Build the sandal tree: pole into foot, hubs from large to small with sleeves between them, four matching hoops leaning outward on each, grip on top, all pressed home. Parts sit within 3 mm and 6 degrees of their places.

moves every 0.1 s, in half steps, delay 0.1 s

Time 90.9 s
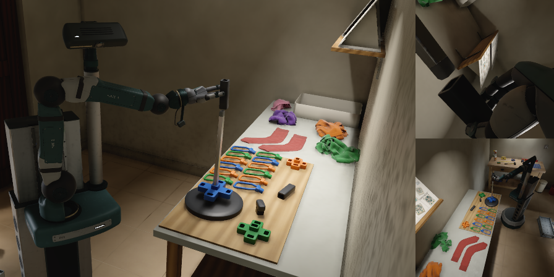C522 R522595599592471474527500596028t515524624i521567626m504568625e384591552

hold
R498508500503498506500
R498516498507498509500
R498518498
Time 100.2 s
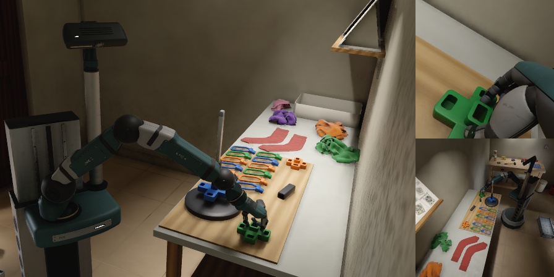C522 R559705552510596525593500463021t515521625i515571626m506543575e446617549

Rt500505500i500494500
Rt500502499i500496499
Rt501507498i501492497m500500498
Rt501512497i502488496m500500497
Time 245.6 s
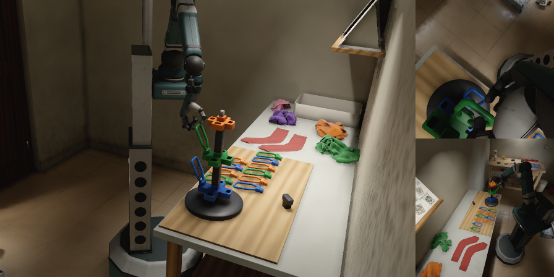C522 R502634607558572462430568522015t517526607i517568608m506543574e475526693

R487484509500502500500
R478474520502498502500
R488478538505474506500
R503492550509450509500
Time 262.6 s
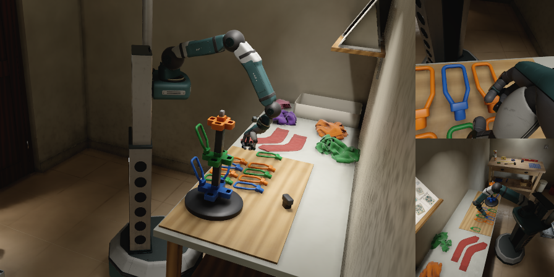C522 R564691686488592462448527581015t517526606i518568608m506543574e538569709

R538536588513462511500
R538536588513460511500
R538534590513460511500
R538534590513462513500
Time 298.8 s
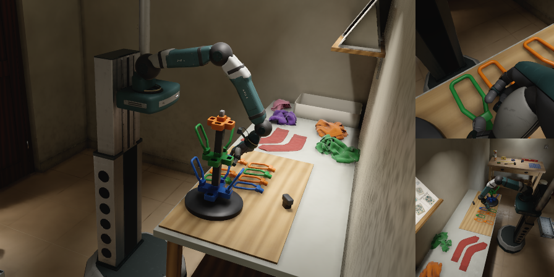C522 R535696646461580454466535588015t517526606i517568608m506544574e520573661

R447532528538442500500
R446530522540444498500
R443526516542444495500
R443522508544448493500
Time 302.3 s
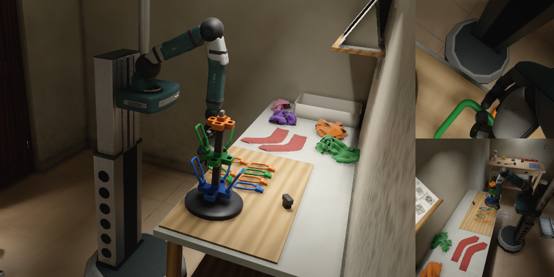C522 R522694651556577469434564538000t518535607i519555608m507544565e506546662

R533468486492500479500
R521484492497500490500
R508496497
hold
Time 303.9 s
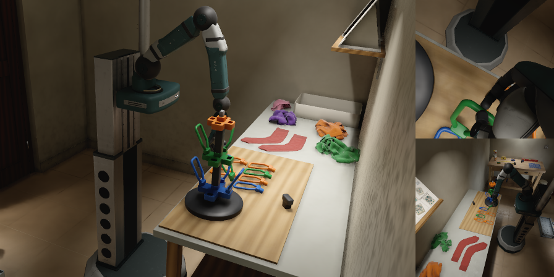C522 R531680647546579460441561553000t518535607i519555608m507545563e499537665

R553450470499568494500
R549450469501568494500
R547448469502568496500
R545448467502570496500
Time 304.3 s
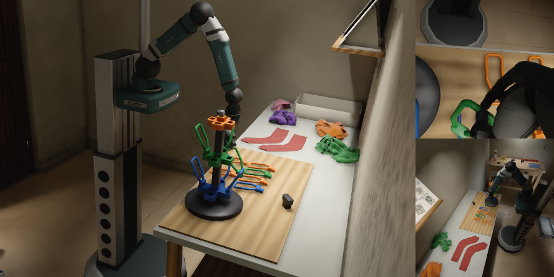C522 R541669639523578442476562574000t518535607i519555608m507545563e496534665

R540448463502570496500
R538448462502568496500
R536448460504568496500
R534448458504570496500
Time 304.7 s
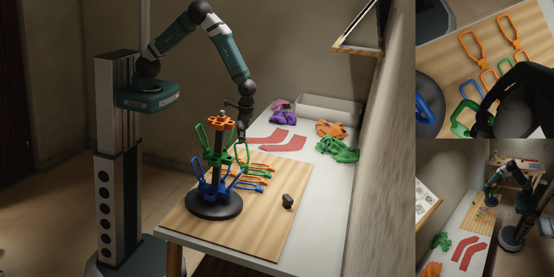C522 R549657631493579439519561577000t518535607i519555608m507545563e494534663

R529448457504570498500
R527448455504568498500
R525450451504568498500
R520452447504568498500
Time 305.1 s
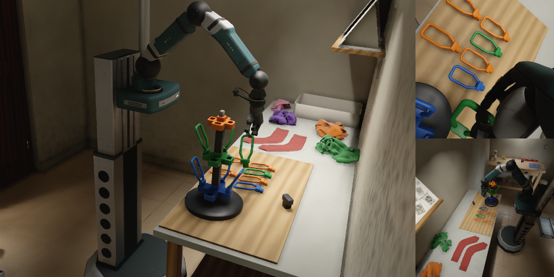C522 R555646622465581452557558558000t518535607i519555608m507545563e494535658

R518452446504568500500
R514454444504568500500
R510458441504570500500
R507460437504570502500
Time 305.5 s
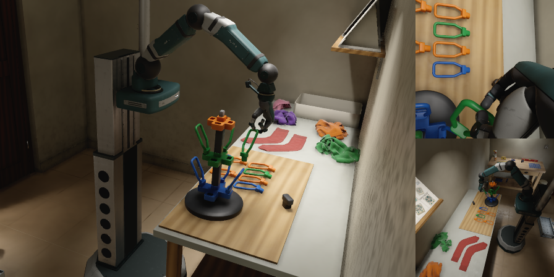C522 R557636611447582478579557524000t518535607i519555608m507545563e494538652

R503466435504568504500
R497472434504568504500
R491476437504566504500
R484486449502552504500
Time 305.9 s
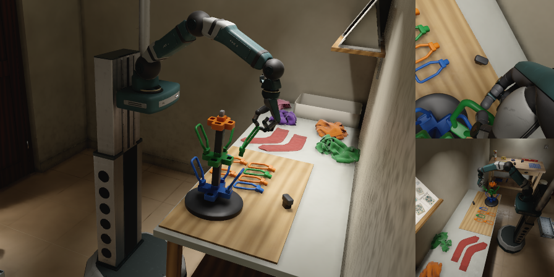C522 R557628598442581511579559483000t518535607i519555608m507545563e495545643

R482498466502536502500
R488502483500520502500
R496502496500506500500
hold
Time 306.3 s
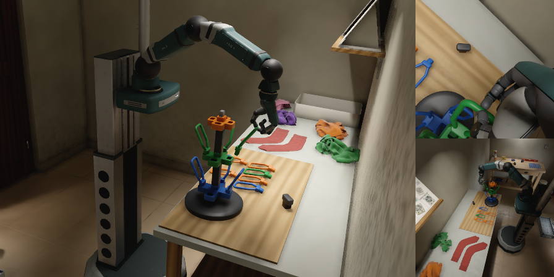C522 R555627593445580526572560466000t518535607i519555608m507545563e494546640

hold
R486504503
R472508505500498500500
R471508507
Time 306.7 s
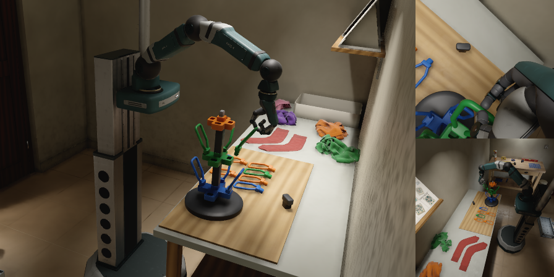C522 R553628593445580526572560466000t518535607i519555608m507545563e492544641

R479506506
R490504503
hold
hold
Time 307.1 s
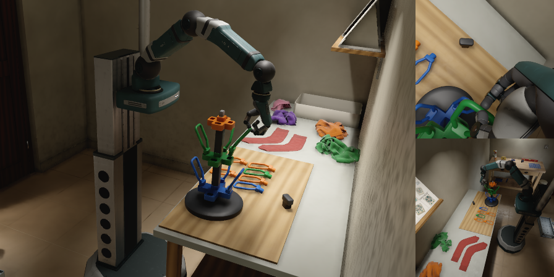C522 R549629594445580525573560466000t518535607i519555608m507545563e491542642

hold
R500504498
R500508498
R500508498
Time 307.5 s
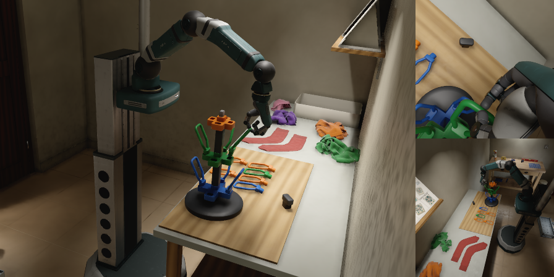C522 R549630594445580525573560466000t518535607i519555608m507545563e491542642

R500508500
R500508500
R500508500
R500508500
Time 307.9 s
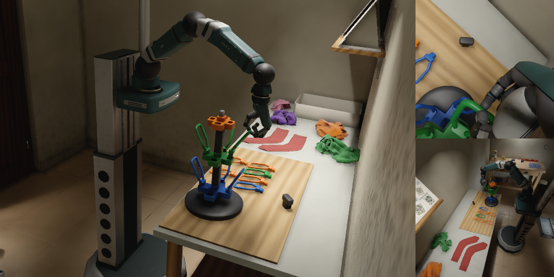C522 R549632594445580525572560466000t518535607i519555608m507545563e491543641

R500508500
hold
R500502500
hold
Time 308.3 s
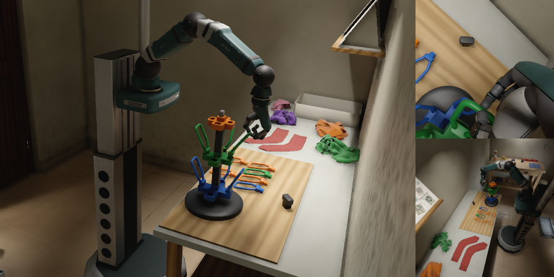C522 R549633594445580525573560466000t518535606i519555609m507545563e492543641

hold
R491496495500502500500t500506497i501493495
R481492488500504500500
R474492485500506500500
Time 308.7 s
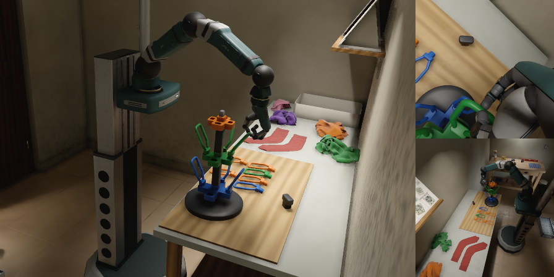C522 R547633592446580526572560465000t518535607i519555608m507545563e490543641

R474496485500506500500
R481506488
R487514491500502500500
R493512495
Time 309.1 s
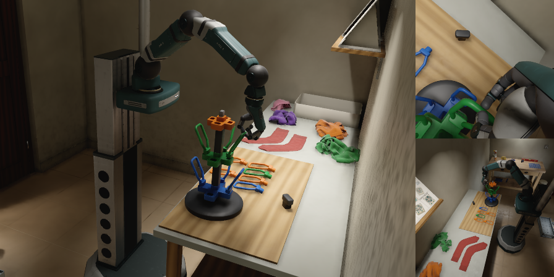C522 R543634590447580528571560463000t517535607i519554608m507545563e488542640

Rt501506497i501494496
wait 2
Rt501503499i501497499
Rt500500501i500499500
Rt500498500i500502500
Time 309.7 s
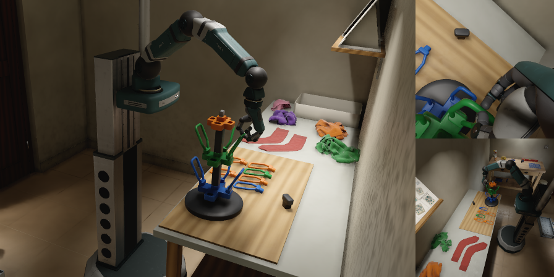C522 R543634590447580528571560463000t517535607i519555608m507545563e488542639

Rt500496500i499504500
Rt499490499i498513499m500499503
Rt500490501m500499506
Rt500496500i499508500
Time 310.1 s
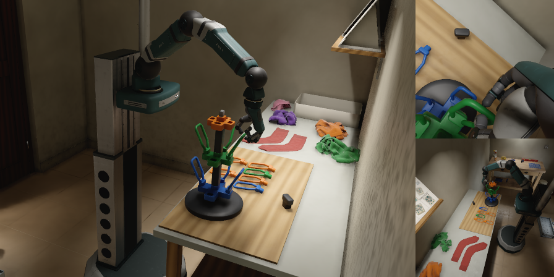C522 R543634590447580528571560463014t516526607i517565607m507544566e488542639

Rm500500506
Rm500500506
hold
R506490497
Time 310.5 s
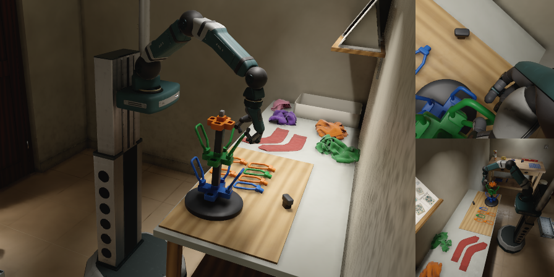C522 R543634590447580528571560463015t517526607i517568608m507543573e488542639

R519472492
R536472502500484502500
R555488528502456502500
R558512552504436504500
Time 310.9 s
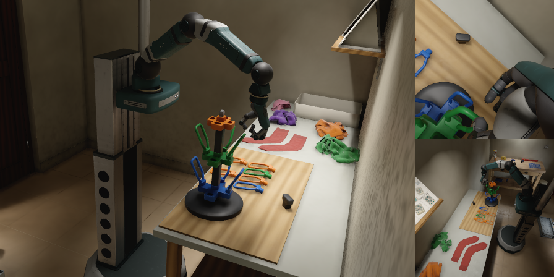C522 R550630591443579520575561475015t517526607i517568608m507544574e493545640

R545534564505430506500
R527550565507430505500
R513564565509428507500
R505574562511428509500
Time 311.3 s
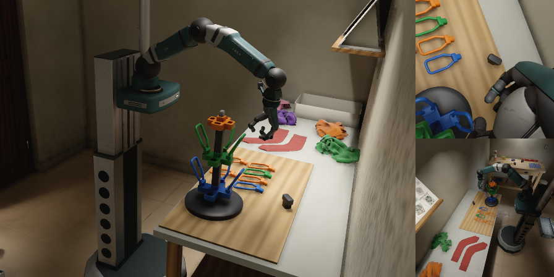C522 R557640604436576490574564520015t517526607i517568608m507544574e500549645

R499582561513430511500
R492586555515430510500
R485588550517430510500
R481590548519430510500
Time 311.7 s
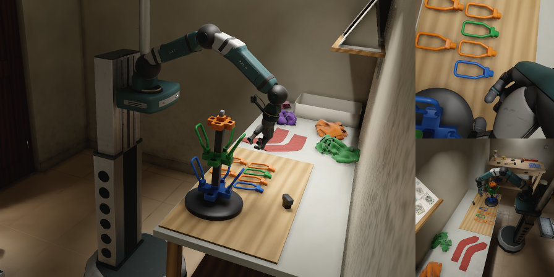C522 R555659616443574466547564561015t517526607i517568608m507544574e507556649

R479588545521430510500
R478584541523432508500
R478580537525434507500
R478576535527434507500
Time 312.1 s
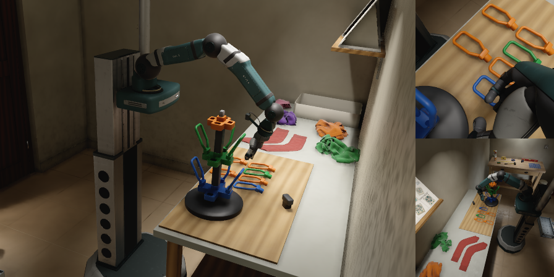C522 R552678625459578453503553585015t517526607i517568608m507544574e513565652

R479572532529434507500
R481566530531434507500
R483562528533436506500
R485556528535436504500
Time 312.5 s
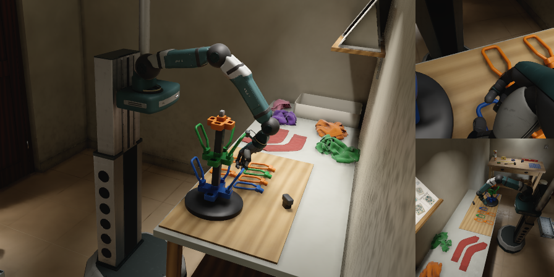C522 R548693632478588457458531585015t517526607i517568608m507544574e518576654

R489550525537436504500
R491546525538438502500
R493544525540440502500
R496538521536450500500
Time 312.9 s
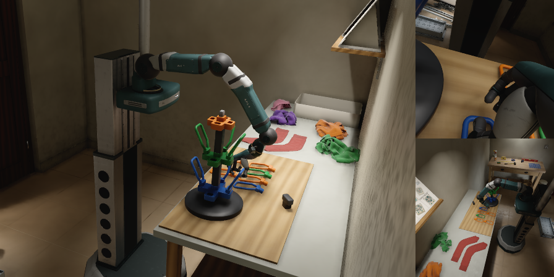C522 R547704639492597478422507562015t517526607i517568608m507544574e520585655

R500532514526464499500
R501522508516478498500
R498510504
hold
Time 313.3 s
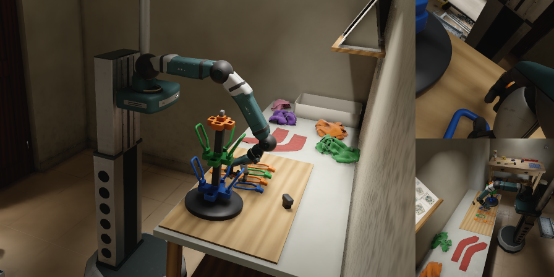C522 R547709641495599490412500547015t517526607i517568608m507544574e521590656

R500500500
hold
R502508498500500502500t501505500i501495500
R502520498
R500526498i501495500
